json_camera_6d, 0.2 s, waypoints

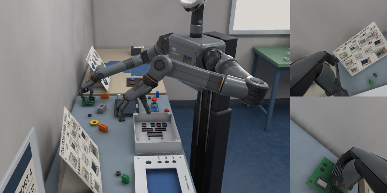R -414 7 2146, -2 91 40, -100 2 -9, 24, tips 16 26 123, 25 67 124, 6 67 124, -13 40 63. L -44 66 1185, 1 91 42, 97 -11 22, 96, tips 17 13 122, 29 -106 123, 6 -107 125, -18 -107 121. Base. Camera 928, 1 -91 -41
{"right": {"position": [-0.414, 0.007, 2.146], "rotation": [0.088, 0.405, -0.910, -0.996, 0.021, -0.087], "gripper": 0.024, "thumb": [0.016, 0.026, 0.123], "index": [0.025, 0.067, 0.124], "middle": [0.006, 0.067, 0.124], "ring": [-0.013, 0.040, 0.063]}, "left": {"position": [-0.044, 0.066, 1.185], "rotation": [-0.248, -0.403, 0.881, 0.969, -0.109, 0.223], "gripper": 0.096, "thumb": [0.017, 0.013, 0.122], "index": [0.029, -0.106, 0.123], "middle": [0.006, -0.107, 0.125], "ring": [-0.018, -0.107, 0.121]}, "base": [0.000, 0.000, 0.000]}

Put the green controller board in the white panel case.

{"right": {"position": [-0.414, 0.005, 2.144], "rotation": [0.092, 0.402, -0.911, -0.996, 0.025, -0.089], "gripper": 0.009, "thumb": [0.019, 0.040, 0.119], "index": [0.024, 0.058, 0.122], "middle": [0.006, 0.061, 0.122], "ring": [-0.013, 0.040, 0.060]}, "left": {"position": [-0.044, 0.066, 1.185], "rotation": [-0.245, -0.400, 0.883, 0.970, -0.103, 0.222], "gripper": 0.096, "thumb": [0.017, 0.013, 0.122], "index": [0.029, -0.106, 0.123], "middle": [0.006, -0.107, 0.125], "ring": [-0.018, -0.107, 0.121]}, "base": [0.000, 0.000, 0.001]}
